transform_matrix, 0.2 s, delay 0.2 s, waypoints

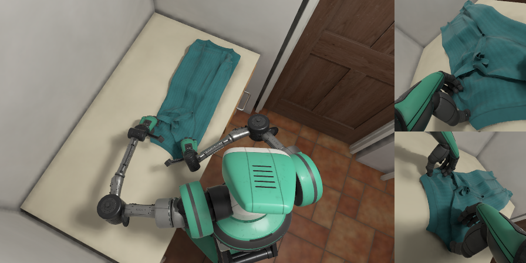R 368 162 825, 3 0 -100, 99 -12 3, 48, tips 15 15 124, 21 78 125, 4 78 125, -12 78 122, -27 81 109. L 520 289 826, 1 0 -100, -84 54 -1, 46, tips 15 -16 124, 21 -78 125, 4 -78 125, -12 -78 122, -28 -80 109. Base. Camera -39 242 2187, 34 -11 -93, -27 -96 2
right matrix: 0.123 0.992 0.033 0.368 0.992 -0.124 0.000 0.162 0.004 0.033 -0.999 0.825; gripper: 0.048; thumb: 0.015 0.015 0.124; index: 0.021 0.078 0.125; middle: 0.004 0.078 0.125; ring: -0.012 0.078 0.122; little: -0.027 0.081 0.109
left matrix: -0.540 -0.841 0.010 0.520 -0.841 0.540 0.002 0.289 -0.007 -0.008 -1.000 0.826; gripper: 0.046; thumb: 0.015 -0.016 0.124; index: 0.021 -0.078 0.125; middle: 0.004 -0.078 0.125; ring: -0.012 -0.078 0.122; little: -0.028 -0.080 0.109
base: 0.000 0.000 0.000

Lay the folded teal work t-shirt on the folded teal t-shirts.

right matrix: 0.123 0.991 0.044 0.369 0.992 -0.123 -0.005 0.161 0.000 0.044 -0.999 0.820; ring: -0.012 0.079 0.122
left matrix: -0.540 -0.841 0.022 0.515 -0.842 0.540 -0.013 0.288 -0.001 -0.025 -1.000 0.819; gripper: 0.047; thumb: 0.015 -0.015 0.124; ring: -0.013 -0.078 0.121
